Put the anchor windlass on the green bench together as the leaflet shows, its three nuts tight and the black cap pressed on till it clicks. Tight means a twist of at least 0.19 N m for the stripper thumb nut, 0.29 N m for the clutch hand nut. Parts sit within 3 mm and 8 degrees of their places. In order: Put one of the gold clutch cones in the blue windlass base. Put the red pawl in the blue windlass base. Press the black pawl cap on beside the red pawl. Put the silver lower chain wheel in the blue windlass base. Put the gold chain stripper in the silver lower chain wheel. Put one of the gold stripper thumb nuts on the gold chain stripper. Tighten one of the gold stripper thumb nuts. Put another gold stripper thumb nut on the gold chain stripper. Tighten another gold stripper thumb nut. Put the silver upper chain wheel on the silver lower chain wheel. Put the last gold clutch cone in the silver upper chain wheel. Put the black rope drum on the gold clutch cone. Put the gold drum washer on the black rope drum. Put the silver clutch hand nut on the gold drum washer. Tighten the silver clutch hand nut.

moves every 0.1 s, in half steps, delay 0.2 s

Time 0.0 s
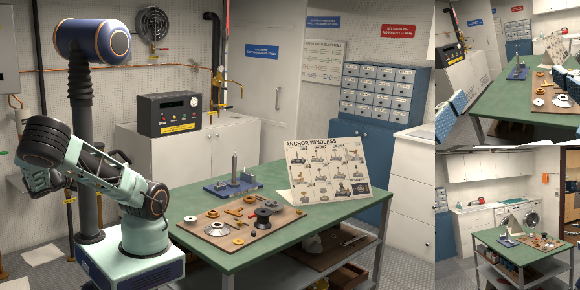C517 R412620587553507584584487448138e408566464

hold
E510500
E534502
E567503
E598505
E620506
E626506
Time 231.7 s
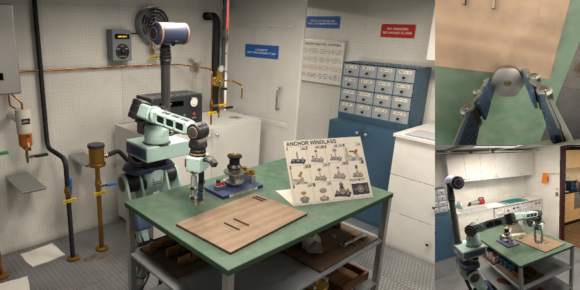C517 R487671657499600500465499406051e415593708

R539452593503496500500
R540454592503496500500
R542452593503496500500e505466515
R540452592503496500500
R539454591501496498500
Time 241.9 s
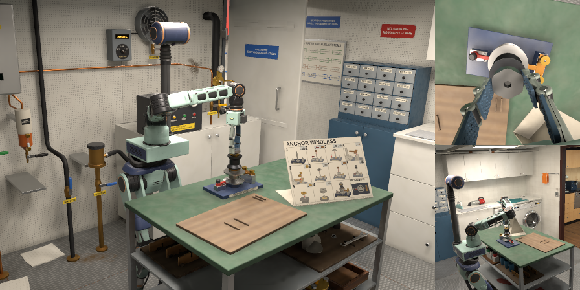C517 R523646735499600499555501583051e439589711

R500498500501606498500
R500498500501608498500
R500498500500610497500e491464516
R500498500500606497500
R499498502500608497500
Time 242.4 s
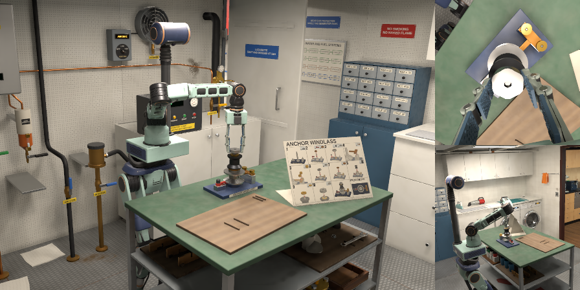C517 R523646735498600499600502496051e437579715

R499498502500606497500
R499498502500606497500
R499498502498606499500
R497498503498606499500e498460530
R497498503498608499500
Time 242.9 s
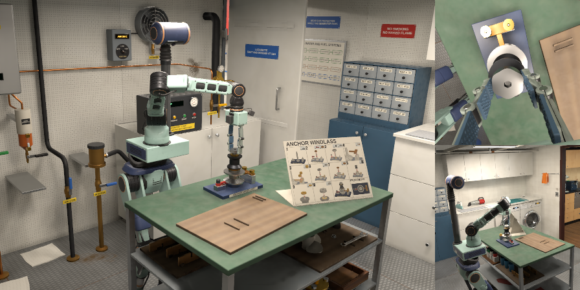C517 R523647735499600500538500408051e436568722

R497498503500606500500
R498498506500608500500
R498498506500604500500
R498498506500608500500
R498498506500606500500e507468538
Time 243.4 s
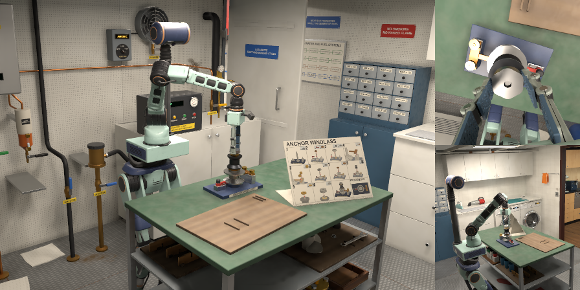C517 R523647734499600499441499419051e437557732

R499498507501606498500
R498498509501608498500
R498498509501608498500
R499500510501606498500
R501500508500606497500
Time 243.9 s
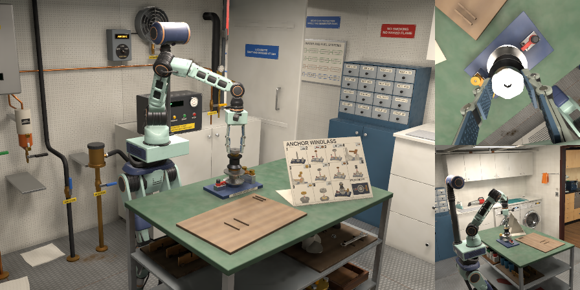C517 R523646734498600499400498508051e440549743

R501500508500608497500e505484528
R501500508500606497500e500492516
R501500508500608497500
R501500508498606496500
R501500508497582497500
